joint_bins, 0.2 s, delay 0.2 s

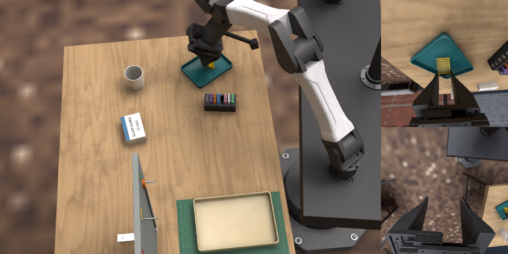R joints -30 6 90 85 88 -29, 272 -441 1015, 0 4 -100, 3 100 4, 75. L joints 47 45 70 46 116 52, 439 -38 858, 52 9 -85, -17 99 0, 28. Camera 335 1003 2224, 8 -51 -86, -100 -8 -5

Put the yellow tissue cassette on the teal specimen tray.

128 128 128 128 128 128 255 128 129 136 116 132 127 91
